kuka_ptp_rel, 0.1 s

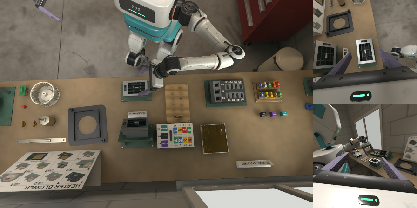R joints 13 55 37 111 -36 91 -16, 320 -276 341, 14 99 -7, 93 -16 -33, 128. L joints 99 69 -82 120 -74 68 -8, 444 175 159, 28 -49 -82, -87 -50 0, 108. Torso joints 297. Base. Camera 689 396 1095, -19 -10 -98, -46 89 0

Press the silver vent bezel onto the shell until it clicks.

L: PTP_REL {A1 0.72, A2 0.97, A3 0.92, A4 -0.10, A5 1.34, A6 1.46, A7 -0.62}
